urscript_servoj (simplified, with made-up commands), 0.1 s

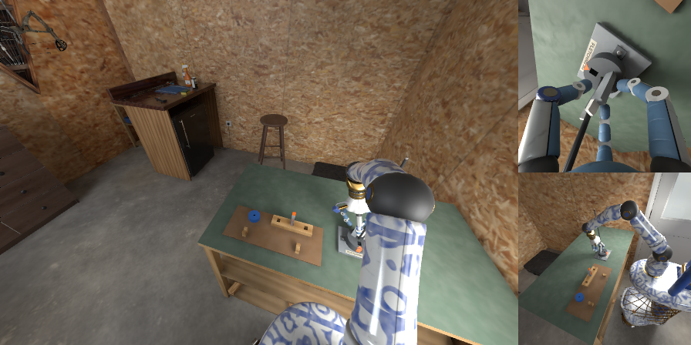R joints -4 39 -5 86 -16 67 7, 540 -71 929, -19 -30 -94, 98 -2 -19, 43, tips 0 -30 146, 25 15 146, -25 15 146. Torso joints 523. Base. Camera 21 179 1558, 72 25 -64, 33 -94 0
servoj([-0.0639, 0.6872, -0.0833, 1.4982, -0.2754, 1.1647, 0.1177])
rq_move(178)
set_thumb([0.000, -0.030, 0.146])
set_index([0.025, 0.015, 0.146])
set_middle([-0.025, 0.015, 0.146])
set_torso([0.523])
set_base([0.000, 0.000, 0.0000])

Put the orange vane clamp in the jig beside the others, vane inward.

servoj([-0.0652, 0.6875, -0.0826, 1.4893, -0.2744, 1.1734, 0.1170])
rq_move(176)
set_thumb([0.000, -0.029, 0.146])
set_index([0.026, 0.015, 0.146])
set_middle([-0.026, 0.015, 0.146])
set_base([0.000, 0.000, 0.0002])
